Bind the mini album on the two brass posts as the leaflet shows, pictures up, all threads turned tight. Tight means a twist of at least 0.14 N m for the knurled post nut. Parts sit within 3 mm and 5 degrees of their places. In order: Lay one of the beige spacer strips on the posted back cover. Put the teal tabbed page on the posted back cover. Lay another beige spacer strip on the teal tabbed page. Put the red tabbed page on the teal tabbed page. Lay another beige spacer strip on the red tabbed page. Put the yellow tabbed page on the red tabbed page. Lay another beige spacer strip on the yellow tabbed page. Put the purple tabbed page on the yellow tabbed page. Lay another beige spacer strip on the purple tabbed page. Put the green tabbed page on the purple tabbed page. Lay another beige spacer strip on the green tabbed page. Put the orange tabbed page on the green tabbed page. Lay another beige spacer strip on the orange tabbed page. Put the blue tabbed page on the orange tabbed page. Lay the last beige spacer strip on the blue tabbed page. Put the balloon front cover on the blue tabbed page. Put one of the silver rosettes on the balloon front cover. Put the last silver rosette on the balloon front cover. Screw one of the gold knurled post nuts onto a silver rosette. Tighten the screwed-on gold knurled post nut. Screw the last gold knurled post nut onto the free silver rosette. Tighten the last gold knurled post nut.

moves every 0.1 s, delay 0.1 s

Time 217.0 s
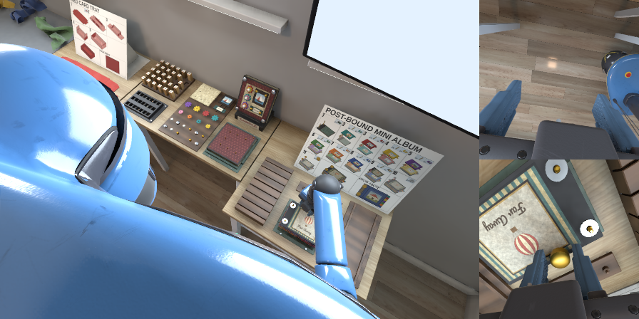C562 R564720315500600501440500580034e554650236 L384688377500600500584500446094e432638314

hold
hold
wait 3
R500493500
R498486499
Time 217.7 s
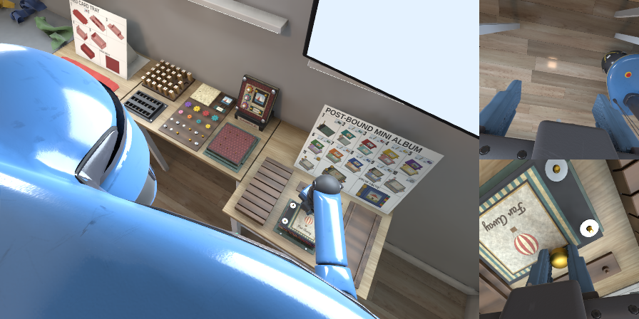C562 R564720315500600501440500580024e554650235 L384688377500600500584500446094e432638314

R489485493
R477487487499500500500
R469493482
R466498481
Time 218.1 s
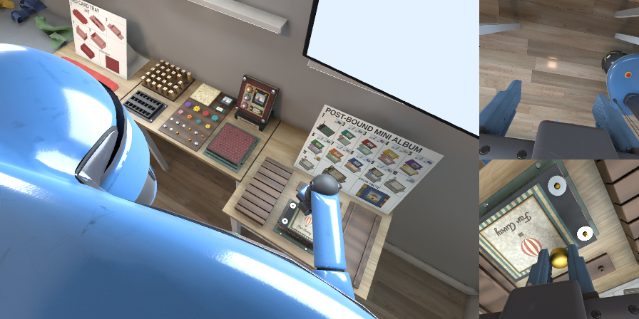C562 R559714312500600500440500580024e553651232 L384688377500600500584500446094e432638313

R465500480
R467500481
R475501486
R484501492
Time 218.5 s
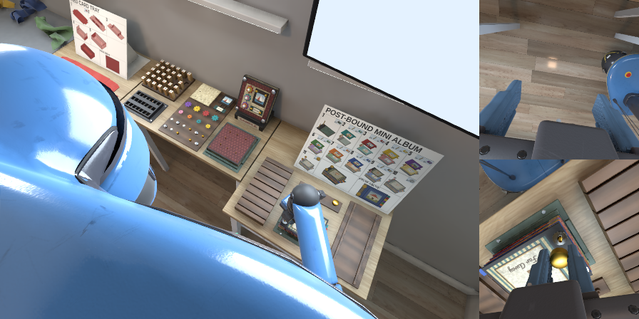C562 R544713303501600500440500580024e551652224 L384688377500600500584500446094e432638314

R492500496
hold
hold
hold
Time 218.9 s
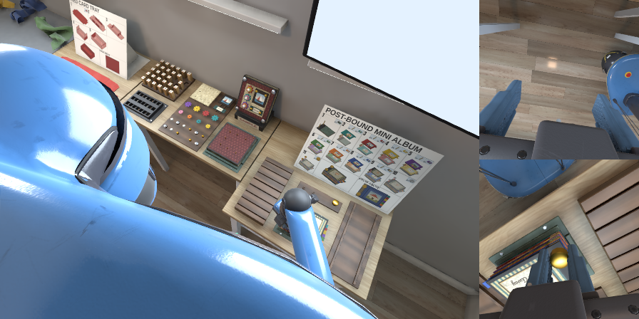C562 R539714301500600500440500580024e551652222 L384688377500600500584500446094e432638314

R503502502
R506504504500500501500
R507505504
R507505504
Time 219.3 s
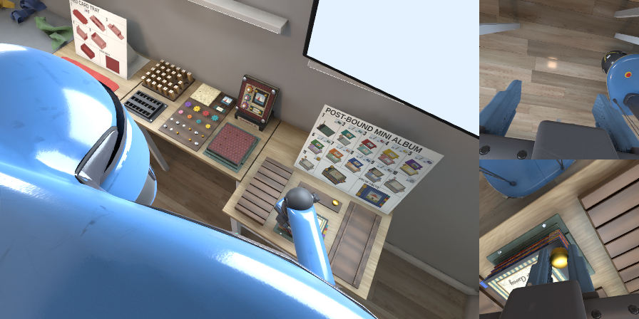C562 R541715302499600500440500580024e551652223 L384688377500600500584500446094e432638314

R504505503
R501505501
R500504500
R500504500
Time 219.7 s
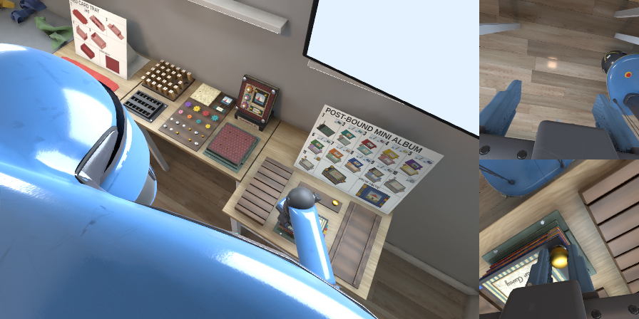C562 R542717303499600500440500580024e551652224 L384688377500600500584500446094e432638313

hold
hold
hold
R500501500500511500500
R500501500500525500500
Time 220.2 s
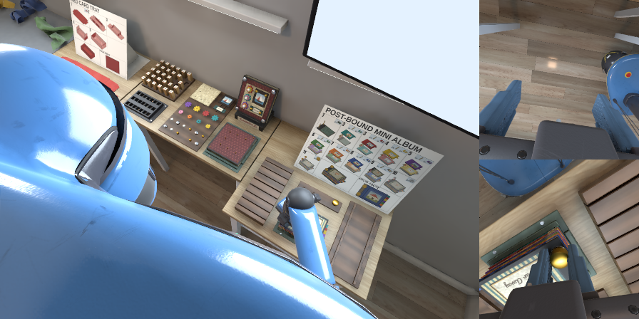C562 R543718303499600500440500580024e551652224 L384688377500600500584500446094e432638314

R500501500499537500500
R500501500499546500500
R500501499499550500500
R500501499499551500500
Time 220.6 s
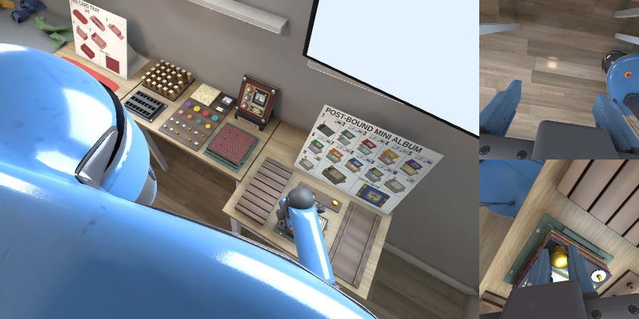C562 R542718303499600500488500599024e551652224 L384688377500600500584500446094e432638314

R500501499499551500500
R500501499499551500500
R500501499499550500500
R500501499499550500500
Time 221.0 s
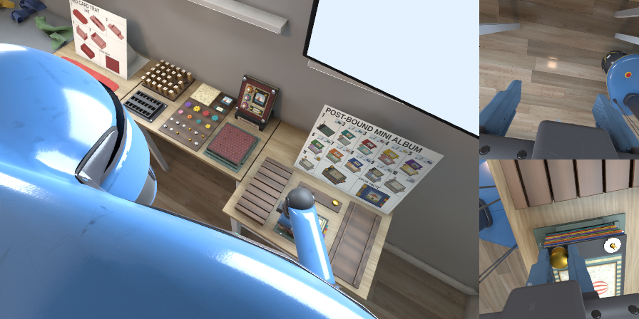C562 R543718303500600501560500580024e551652224 L384688377500600500584500446094e432638314

R500501498499551501500
R500501498499551501500
R500501498499551501500
R499501498499551501500
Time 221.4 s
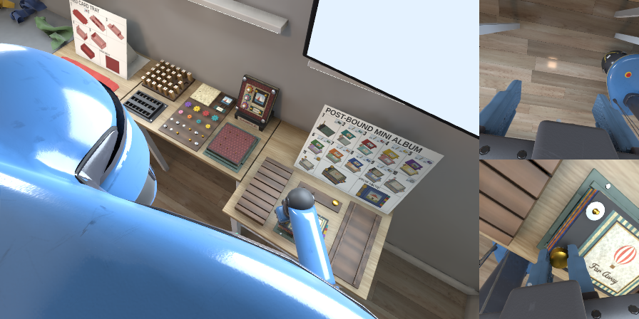C562 R543718303500600501599500515024e551652224 L384688377500600500584500446094e432638313

R499501498499550501500
R499501498499550501500
R499501498499551501500
R499501498499551501500
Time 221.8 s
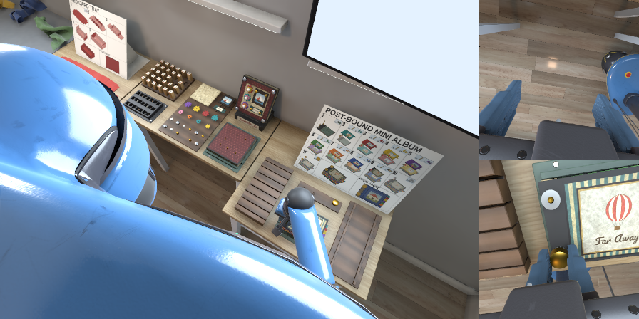C562 R543718303500600500582500443024e551652224 L384688377500600500584500446094e432638313

R499501499499551501500
R499501499500551500500
R498501499500551500500
R498500499499551501500
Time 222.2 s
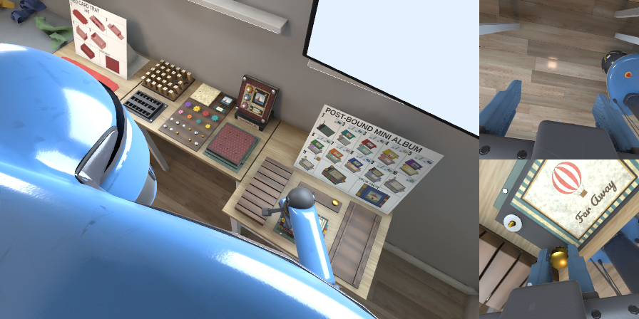C562 R543718303500600500519500402024e551652224 L384688377500600500584500446094e432638314

R498500499500550501500
R498500499500551500500
R499500499499551500500
R499500500499549501500
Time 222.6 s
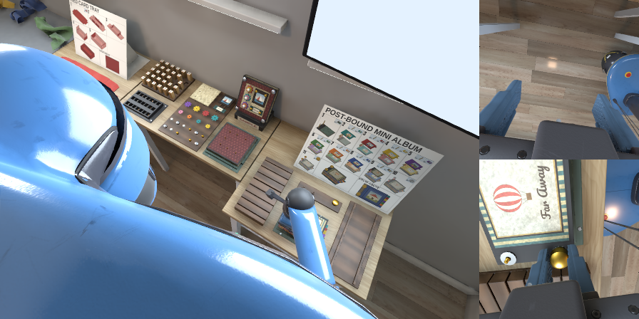C562 R543718303500600500445500417024e551652224 L384688377500600500584500446094e431638313

R499500500500541500500
R499500500500530500500
R499500500500516501500
R499500500500505500500
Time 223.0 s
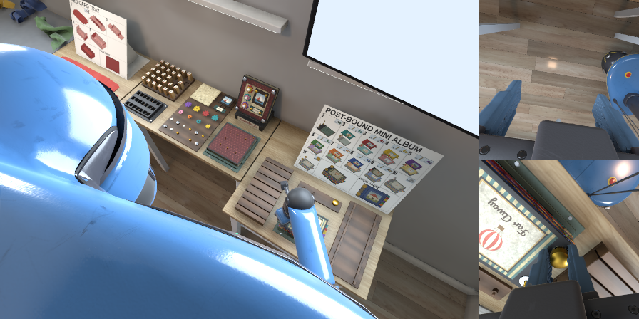C562 R543718303500600500407500464024e551652224 L384688377500600500584500446094e432638314

R499500500500501500500
hold
R499500500500500501510
R499500500500500501508
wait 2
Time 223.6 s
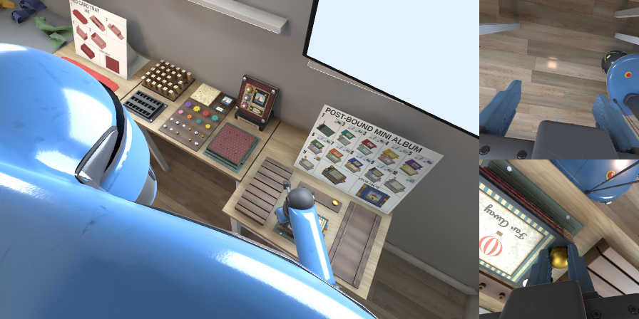C562 R542718303499600500405500469024e551652224 L384688377500600500584500446094e432638314

hold
R500500500
R501500500500498500500
R501500500500488500500
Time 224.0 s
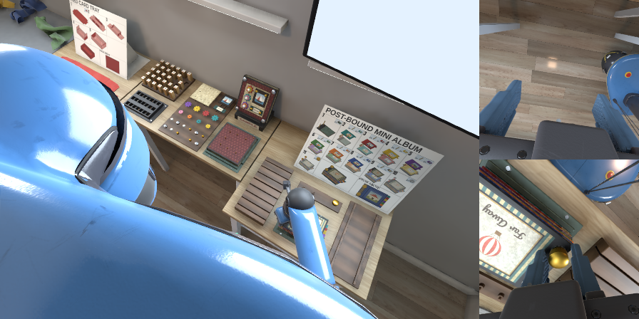C562 R542718303499600500405499469032e551652224 L384688377500600500584500446094e432638313

R500500500500476500500
R500500500500463500500
R500500500500454500500
R500499500500450500500
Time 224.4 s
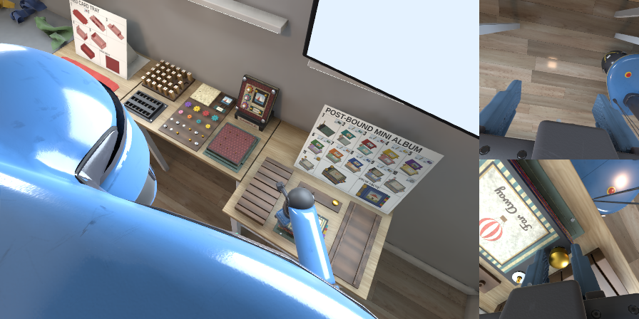C562 R542718303499600500422499438032e551652224 L384688377500600500584500446094e432638314

R500499499501449500500
R500500499501450500500
R500500500500450500500
R500500500500449500500
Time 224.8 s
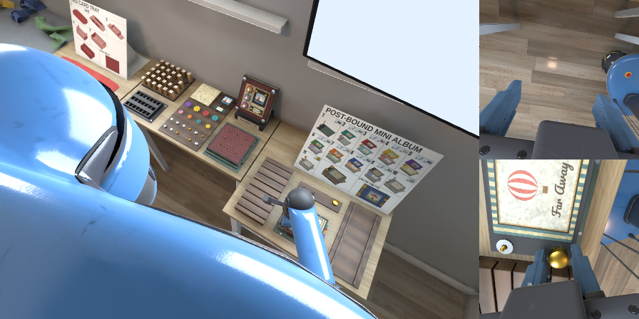C562 R542718303500600500487500401032e551652224 L384688377500600500584500446094e432638313

R500500500500449500500
R500500500500450500500
R500500500500450500500
R500500500500449501500
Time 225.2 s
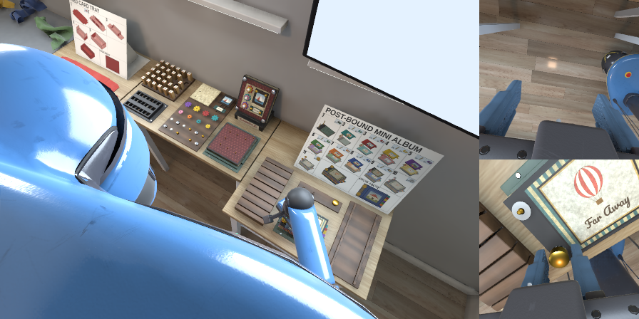C562 R542718303500600500560500420032e551652224 L384688377500600500584500446094e432638313

R500499500500449501500
R500499500501449500500
R500500500501450500500
R500500499500450500500
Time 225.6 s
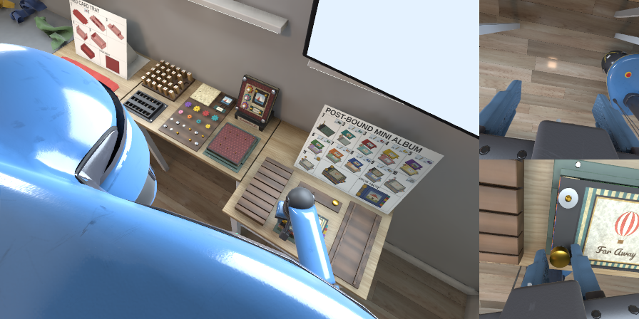C562 R542718303499600500599501485032e551652224 L384688377500600500584500446094e432638314

R500500500500450500500
R500500500501449500500
R500500500501449500500
R501499500500450500500
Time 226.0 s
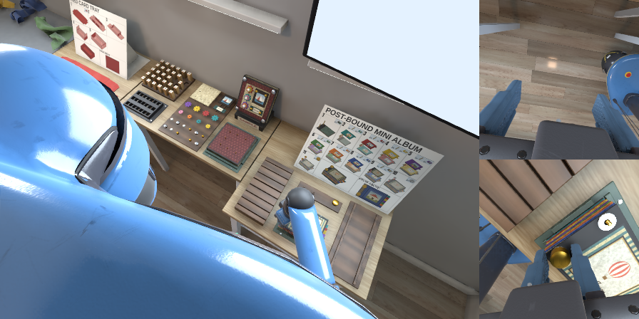C562 R542718303499600500581501559032e551652224 L384688377500600500584500446094e432638313

R501499500500450500500
R500500500500449500500
R500500499501449500500
R500500500501450500500
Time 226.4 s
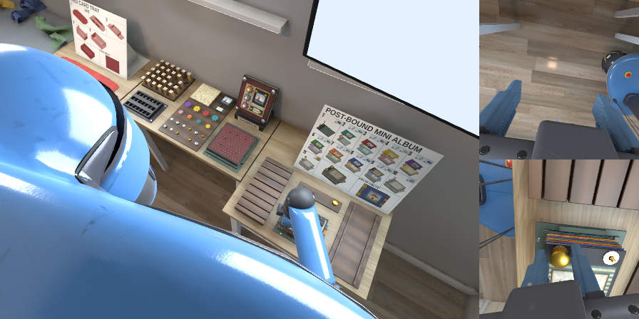C562 R543718303499600499517501599032e551652224 L384688377500600500584500446094e432638314

R500500500500450500500
R500500500500449500500
R500500500501449500500
R500500500501450500500
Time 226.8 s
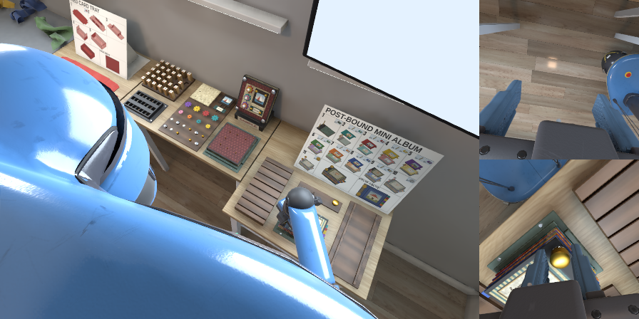C562 R543718303499600499443500582032e551652224 L384688377500600500584500446094e432638314

R500499499500452500500
R500499499500459500500
R500500500500469500500
R500500500500483500500
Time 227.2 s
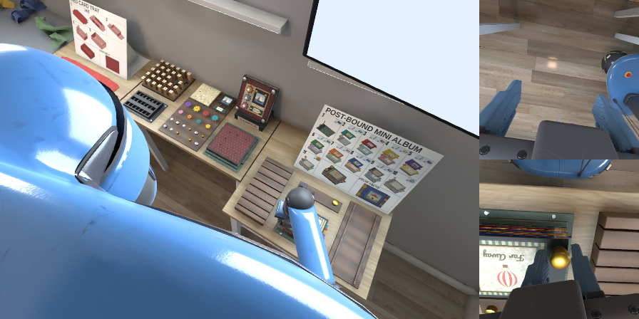C562 R543718303500600500403500525032e551652224 L384688377500600500584500446094e432638314

hold
hold
hold
R500500500500500500469
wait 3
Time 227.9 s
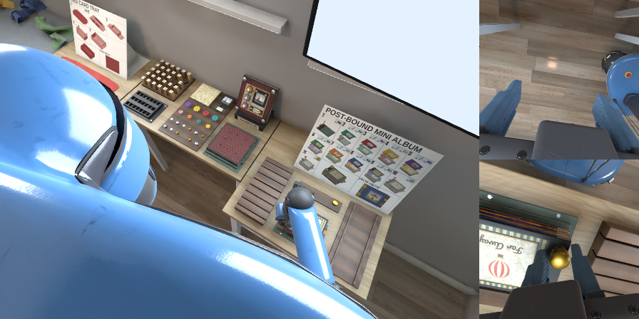C562 R543718303500600500400500510032e551652224 L384688377500600500584500446094e432638314

hold
hold
hold
hold
R500500500500507500500
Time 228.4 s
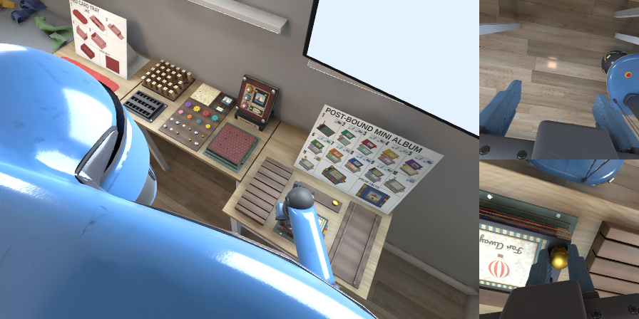C562 R543718303500600500400500510024e551652224 L384688377500600500584500446094e432638314

R500500500500518500500
R500500500500531500500
R500500500500542500500
R500500500500548500500
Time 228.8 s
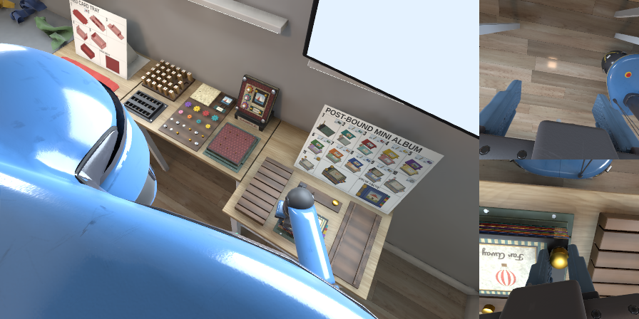C562 R542718303500600500407500536024e551652224 L384688377500600500584500446094e432638314

R500499500500550500500
R500499500500551500500
R500499499499551500500
R500499499499551500500
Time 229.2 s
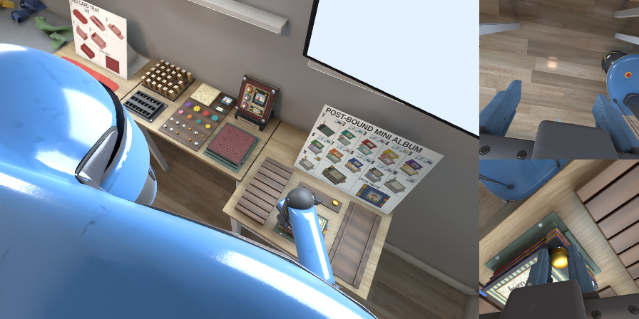C562 R542718303499600500457500590024e551652224 L384688377500600500584500446094e432638313

R500499499499551500500
R500499499499550500500
R500499499499550500500
R500499499499551500500
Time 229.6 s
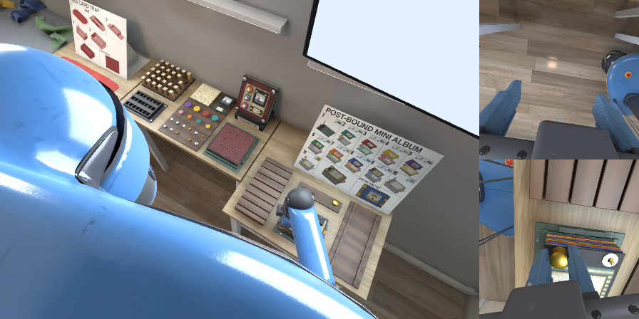C562 R542718303499600500532500595024e551652224 L384688377500600500584500446094e432638313

R500499499499551500500
R500499499499550500500
R500499498499550500500
R500499498499551501500
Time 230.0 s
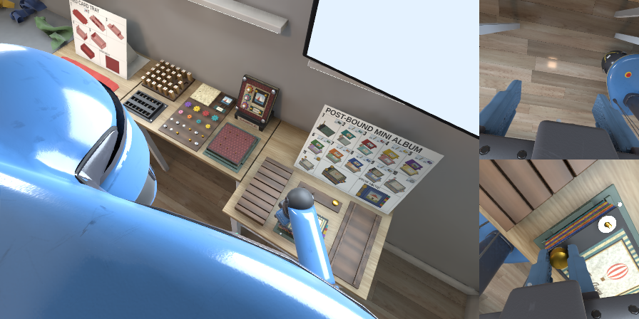C562 R542718303500600500589500545024e551652224 L384688377500600500584500446094e432638313

R500499498499551501500
R500499498499551500500
R500499498499551500500
R499499498499550501500
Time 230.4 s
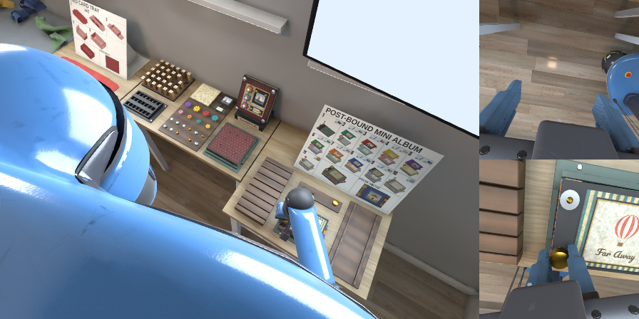C562 R543718303500600500595500469024e551652224 L384688377500600500584500446094e432638313

R499499498499550500500
R499499499499551500500
R499499499500551500500
R499499499500551500500
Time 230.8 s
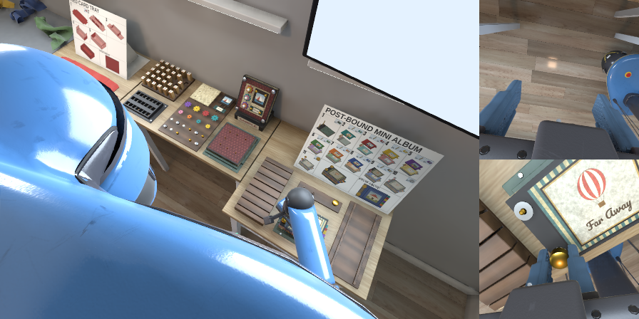C562 R542718303500600500555500416024e551652224 L384688377500600500584500446094e431638313

R499499499499550500500
R499499499499550500500
R499499499500551500500
R499499499500551500500
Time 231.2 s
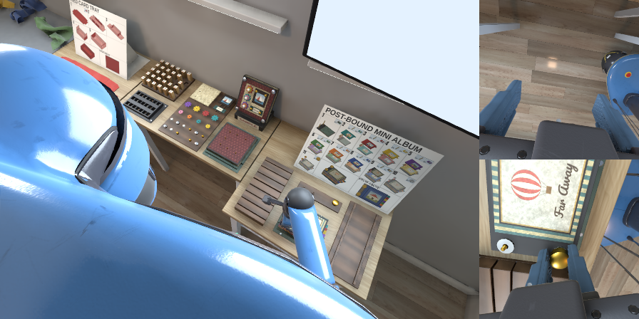C562 R543718303500600500471500404024e551652224 L384688377500600500584500446094e432638313

R499499499499550500500
R499499499499546501500
R499499500500537500500
R499499500500523500500
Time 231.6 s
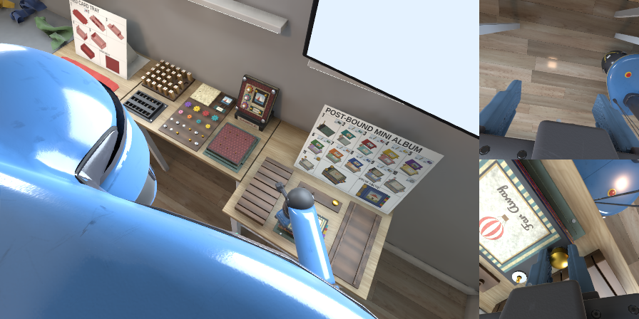C562 R543718303500600500414500450024e551652224 L384688377500600500584500446094e432638313

R499499500500510501500
hold
hold
R500499500500500500510
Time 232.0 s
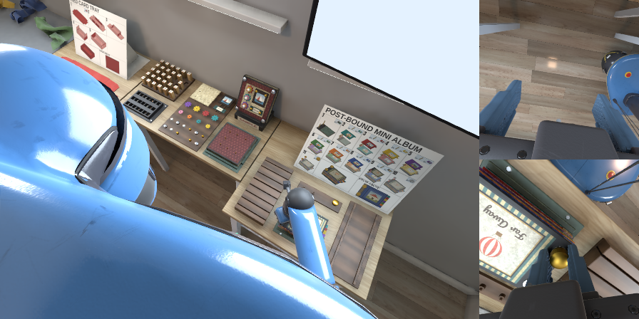C562 R542718303500600500405500469024e551652224 L384688377500600500584500446094e432638313

R500499500500500500507
hold
hold
R500499499500498500500
R500500499500488500500
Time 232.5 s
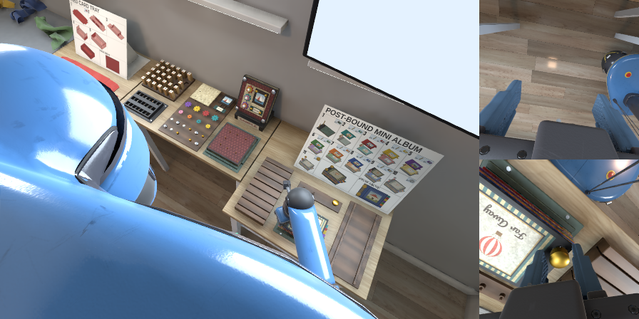C562 R543718303500600500405500469034e551652224 L384688377500600500584500446094e432638314

R500500500500476500500
R500500500500463500500
R500500500500454501500
R500500500500450501500
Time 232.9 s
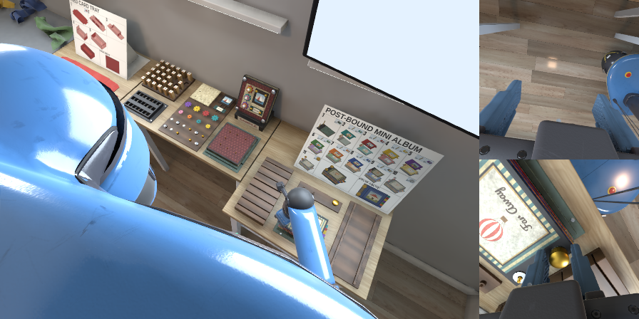C562 R542718303500600500421500438031e551652224 L384688377500600500584500446094e432638314

R500499500501449500500
R500500500501450500500
R500500500500450500500
R500500500500449500500
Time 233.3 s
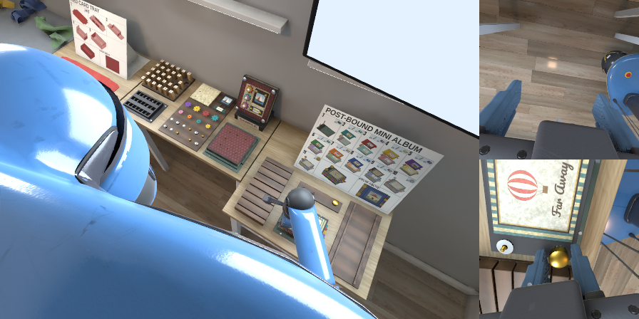C562 R542718303499600500486500401031e551652224 L384688377500600500584500446094e432638314

R500500500500449500500
R500500499500449500500
R500499500500450500500
R500499500500450500500
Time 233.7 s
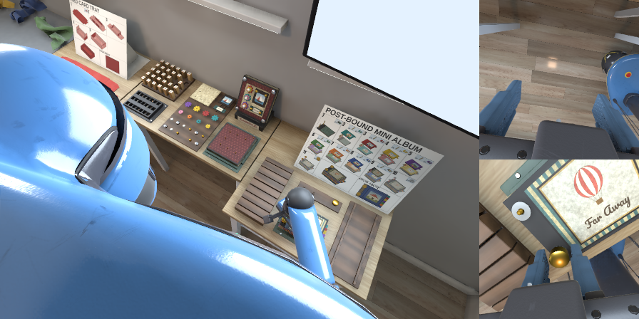C562 R542718303499600500560500420031e551652224 L384688377500600500584500446094e432638313

R500500500501449500500
R500500499501449501500
R500500499500449500500
R500500500500450500500
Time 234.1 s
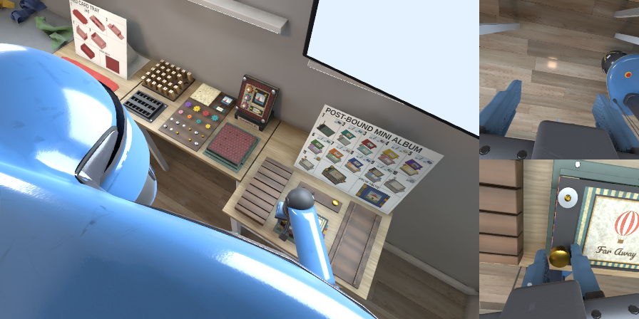C562 R542718303499600500599501485031e551652224 L384688377500600500584500446094e432638313

R500499500500450500500
R501499500500449500500
R500500500500449500500
R500500500501450500500
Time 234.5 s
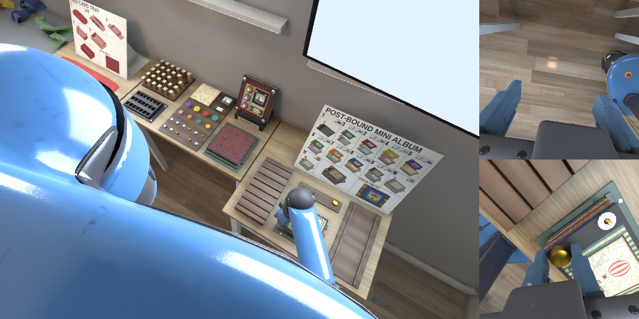C562 R543718303499600499581501559031e551652224 L384688377500600500584500446094e432638314

R500500500501450500500
R500500500500450500500
R500499500500449500500
R500499500500449500500
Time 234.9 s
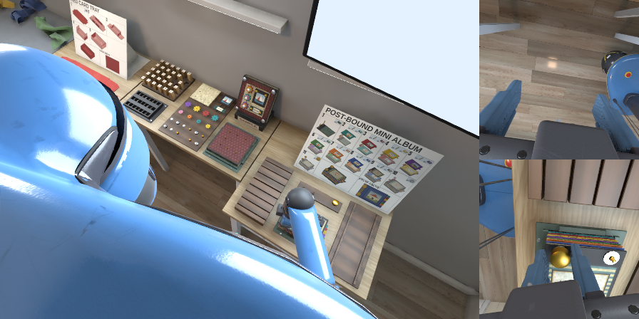C562 R542718303500600500517500599031e551652224 L384688377500600500584500446094e432638314

R500500500500450500500
R500500500501450501500
R500500500501449501500
R500500499500449500500
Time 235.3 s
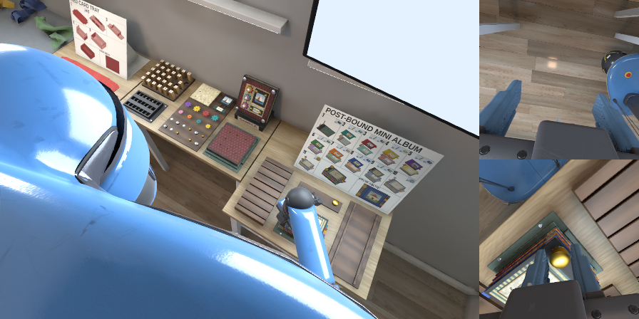C562 R542718303499600500443500582031e551652224 L384688377500600500584500446094e432638313

R500500500500451500500
R500500500501459500500
R500499500501470500500
R500499500500484500500
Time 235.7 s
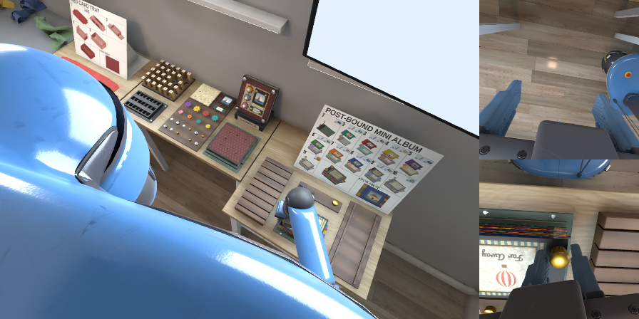C562 R542718303499600500403499524031e551652224 L384688377500600500584500446094e432638314

R500500500
hold
R500500499500500500500
hold
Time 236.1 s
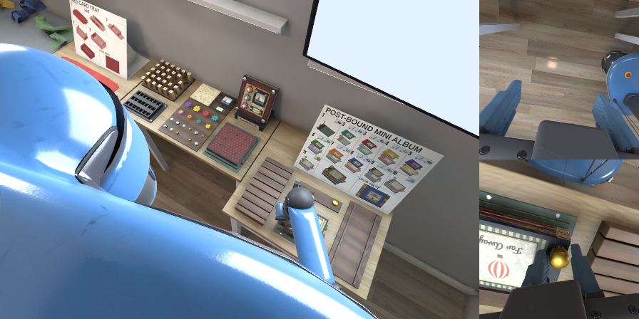C562 R542718303499600500401499510031e551652224 L384688377500600500584500446094e432638314

R500499500500500500469
hold
hold
hold
R500500500
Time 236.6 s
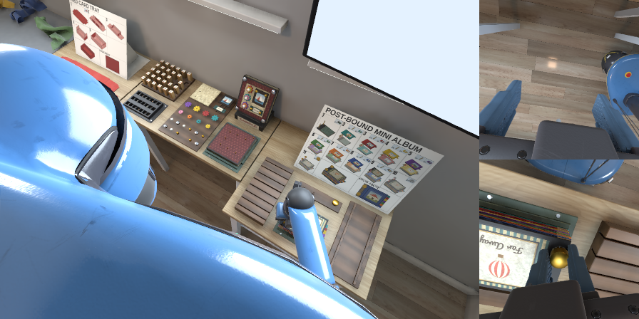C562 R542718303499600500401499510024e551652224 L384688377500600500584500446094e432638314

hold
R500500500500502500500
R500500500500512500500
R500500500500524500500
R500500500500537500500
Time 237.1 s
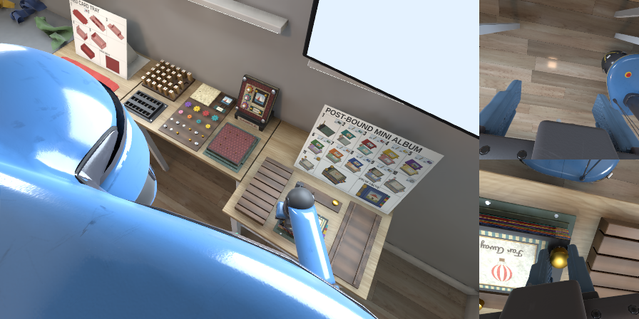C562 R542718303499600500403499523024e551652224 L384688377500600500584500446094e432638314

R500500500500546500500
R500500500500550500500
R501500500499551500500
R501500500499550500500
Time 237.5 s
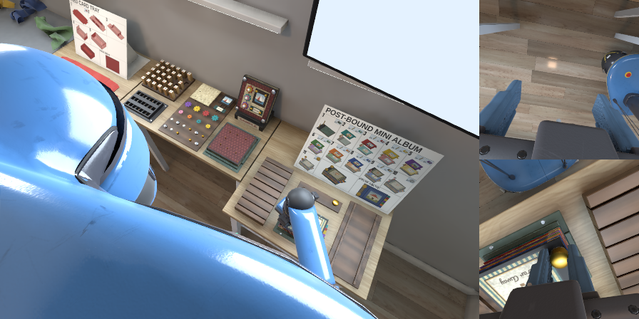C562 R542718303499600500440499580024e551652224 L384688377500600500584500446094e432638314

R501500499499550500500
R501500499499551499500
R500500499499551499500
R500500499499551500500
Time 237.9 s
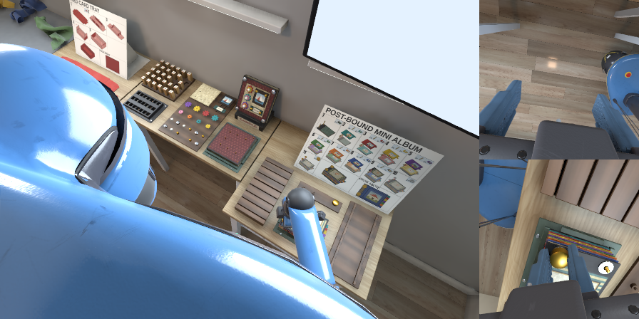C562 R543718303499600500513500599024e551652224 L384688377500600500584500446094e432638313

R500500499499551500500
R500500499499550500500
R500500499499550500500
R500500499499551501500
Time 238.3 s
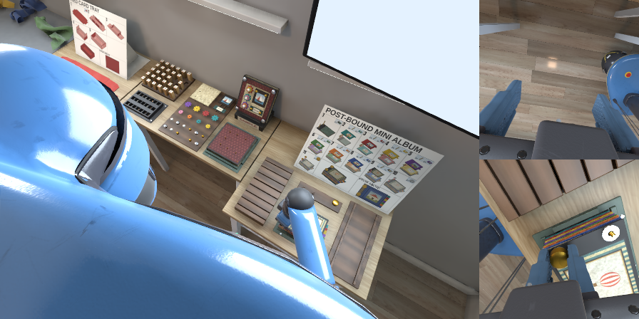C562 R543718303500600500579500562024e551652224 L384688377500600500584500446094e432638313

R500500498499551501500
R499500498499551501500
R499500498499551501500
R499500498499550501500
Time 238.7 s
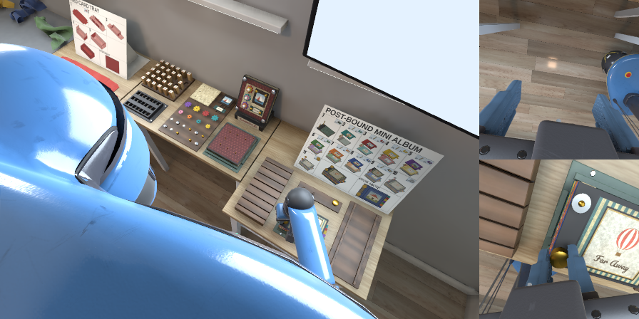C562 R543718303500600500599500488024e551652224 L384688377500600500584500446094e432638313

R499500498499550501500
R499500498499551501500
R499500499500551501500
R498500499500550500500
